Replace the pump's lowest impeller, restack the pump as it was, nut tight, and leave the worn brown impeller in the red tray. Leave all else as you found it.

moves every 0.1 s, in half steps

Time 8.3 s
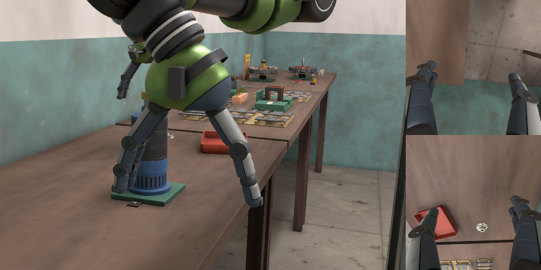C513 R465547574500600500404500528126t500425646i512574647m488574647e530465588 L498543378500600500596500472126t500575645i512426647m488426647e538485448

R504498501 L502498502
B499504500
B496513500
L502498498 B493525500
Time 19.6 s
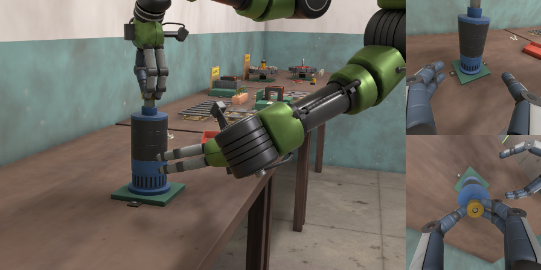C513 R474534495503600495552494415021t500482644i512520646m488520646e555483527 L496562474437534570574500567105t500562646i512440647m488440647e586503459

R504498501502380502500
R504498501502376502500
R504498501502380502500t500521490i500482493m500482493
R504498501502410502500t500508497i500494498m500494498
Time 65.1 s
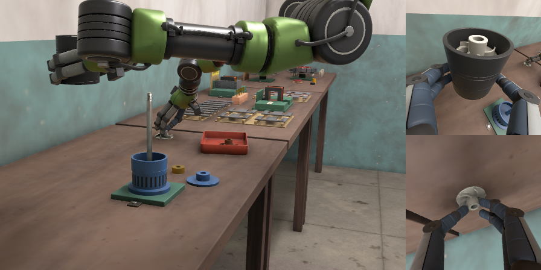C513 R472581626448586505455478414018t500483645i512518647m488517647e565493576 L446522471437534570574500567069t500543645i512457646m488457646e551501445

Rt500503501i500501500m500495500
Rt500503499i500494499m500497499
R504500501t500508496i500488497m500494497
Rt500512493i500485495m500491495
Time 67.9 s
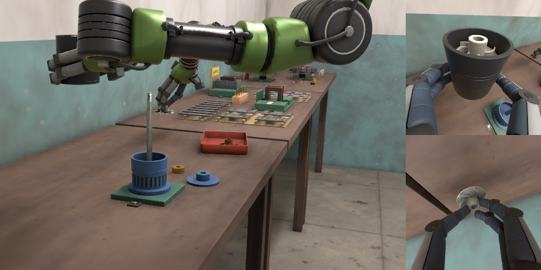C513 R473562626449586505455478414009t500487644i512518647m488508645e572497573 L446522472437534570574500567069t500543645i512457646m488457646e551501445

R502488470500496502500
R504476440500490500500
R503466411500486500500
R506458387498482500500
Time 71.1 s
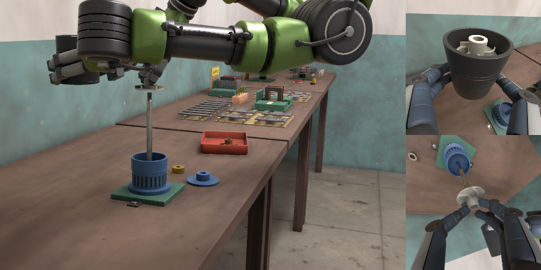C513 R474526495461585464529475408010t500486645i512517647m488509645e574497540 L446522471437534570574500567069t500543645i512457646m488457646e551501445

hold
hold
hold
R502500502
R502502502502500502500
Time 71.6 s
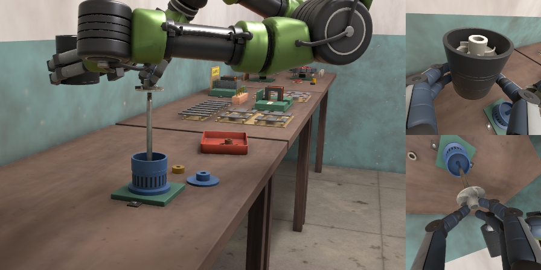C513 R474526495460585464530475408010t500486645i512517647m488510645e574497540 L446522471437534570574500567069t500543645i512457646m488457646e551501445

R502506502
R504508503501500504500
R504510501
R504510501
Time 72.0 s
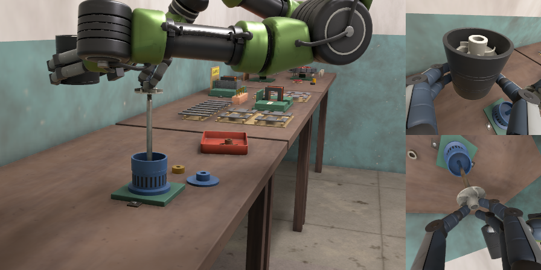C513 R474527496459584465530476408010t500486645i512517647m488510645e575497541 L446522471437534570574500567069t500543645i512457646m488457646e551501445

hold
hold
hold
hold
R504504503
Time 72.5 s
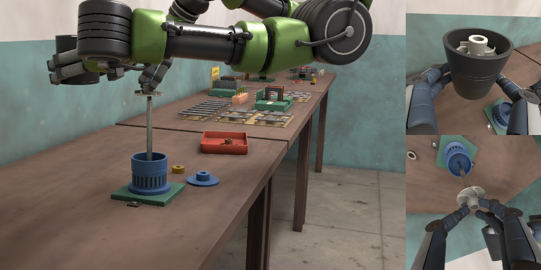C513 R474528495459584465530476408010t500486645i512517647m488510645e576497541 L446522471437534570574500567069t500543645i512457646m488457646e551501445

R504508503
R504518501
R502526500
R502538500
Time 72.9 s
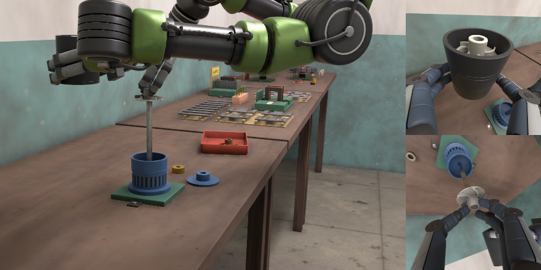C513 R474531495459584465531476408010t500486645i512517647m488510645e576498541 L446522471437534570574500567069t500543645i512457646m488457646e551501445

R502548500
R502556502
R504560503
R504562503
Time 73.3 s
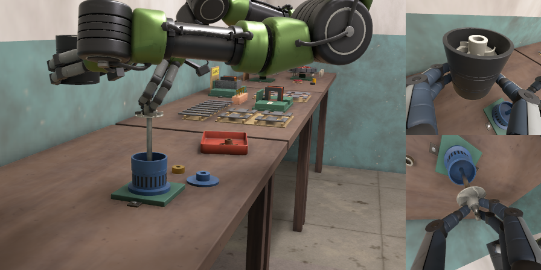C513 R474540495459584465530476408010t500486645i512517647m488510645e577498542 L446522471437534570574500567069t500543645i512457646m488457646e551501445

R502564502
R502564502
R502564500
R502564500
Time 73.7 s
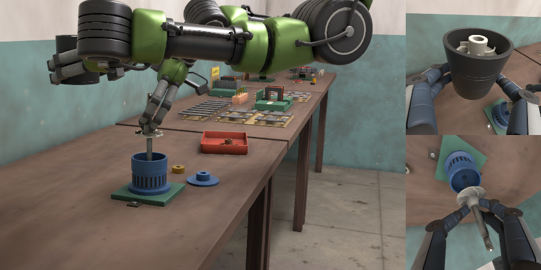C513 R474550495459584465530476408010t500486645i512517647m488510645e578498542 L446522471437534570574500567069t500543645i512457646m488457646e551501445

R502564500
R502562502
R502560502
R502552502
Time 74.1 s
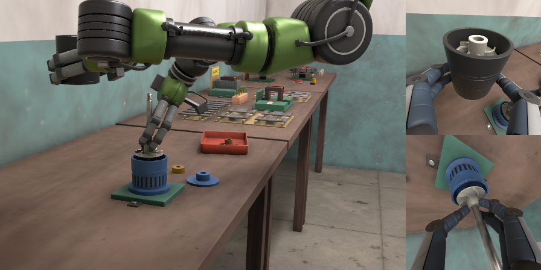C513 R474559495459584465530476408010t500486645i512517647m488510645e577498542 L446522471437534570574500567069t500543645i512457646m488457646e551501445

R502544500
R502532500
R502522500t500502499i500494498
R502510500t500501500i500498500
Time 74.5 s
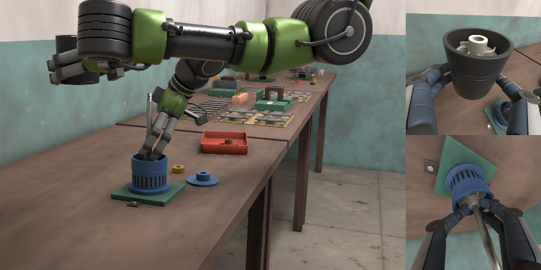C513 R474566495459584465530476408010t500486645i512517647m488510645e576498541 L446522471437534570574500567069t500543645i512457646m488457646e551501445

R504502499t500499500i500501500m500501500
Rt500498500i500502500m500503500
Rt500496500i500504500m500504500
Rt500495500i500505500m500505500
